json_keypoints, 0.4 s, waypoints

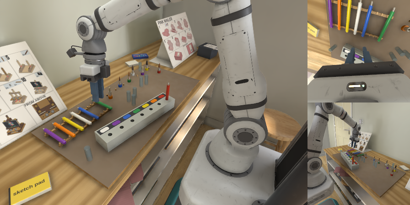R 530 139 134, -9 17 -98, 29 -94 -19, 24. Base. Camera 111 499 502, 38 -71 -59, -86 -50 5
{"arm": {"points": [541.4, 118.7, 251.8, 523.8, 159.7, 138.2, 536.5, 118.1, 129.9]}, "base": [0.0, 0.0, 0.000]}

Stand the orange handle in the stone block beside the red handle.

{"arm": {"points": [663.8, 240.9, 195.4, 609.5, 266.3, 89.1, 609.9, 222.0, 87.6]}, "base": [0.1, 0.0, 0.000]}
